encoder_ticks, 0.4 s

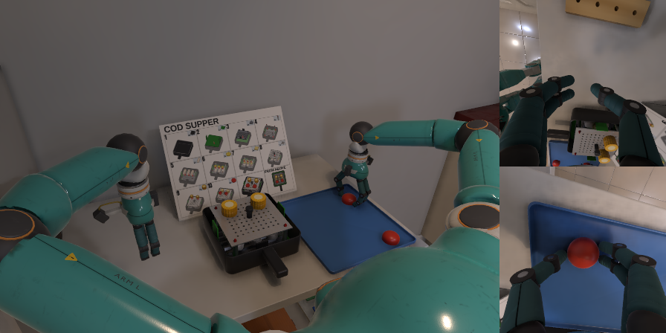R joints 95 86 -89 86 -77 73 13, 510 -441 21, 0 1 -100, -99 -11 0, 47, tips 0 -33 145, 12 32 146, -12 32 147. L joints 132 72 -107 98 -64 80 41, 501 238 164, 0 -1 -100, 100 -8 0, 24, tips 0 20 145, 12 -20 147, -12 -20 146. Torso joints 439. Base. Camera -96 362 712, 71 -47 -52, -55 -83 0
3131,3032,1038,3031,1167,2880,2191,47,0,-33,145,12,32,146,-12,32,147,3555,2873,831,3166,1319,2956,2515,24,0,20,145,12,-20,147,-12,-20,146,439,0,0,2048

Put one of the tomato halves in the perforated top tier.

3131,3032,1038,3031,1167,2879,2191,25,0,-17,142,12,20,144,-12,20,144,3555,2873,831,3166,1319,2956,2515,24,0,21,145,12,-20,147,-12,-19,146,439,0,0,2048
